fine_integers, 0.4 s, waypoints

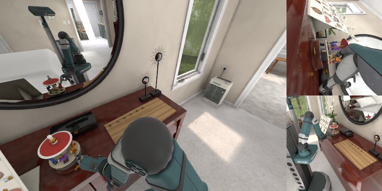R 279 469 77, 66 52 -55, -21 82 53, 69, tips 15 -11 123, 16 102 125, 6 43 74. Base. Camera 27 173 675, 80 0 -60, 0 -100 0
27859,46904,7684,210,22574,7614,6865,1506,-1084,12322,1554,10226,12489,629,4336,7433,0,0,0

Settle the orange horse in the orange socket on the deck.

32827,48049,6059,2450,23793,7819,6786,1547,-1068,12327,1556,10448,12409,631,4333,7389,0,1,-1
